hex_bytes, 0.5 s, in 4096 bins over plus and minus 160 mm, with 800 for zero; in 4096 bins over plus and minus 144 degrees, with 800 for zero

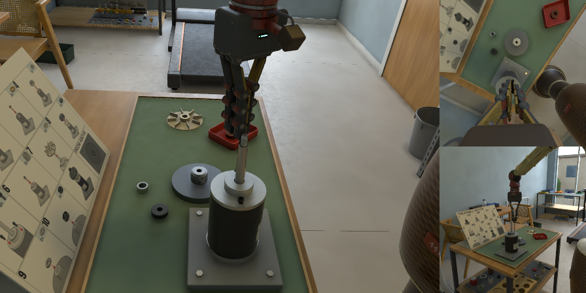R 52 315 514, 0 100 -1, 82 1 58, 4. Base. Camera 568, 4 57 82, 100 -6 0

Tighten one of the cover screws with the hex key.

7D784F8067FE801B44FFD800800800
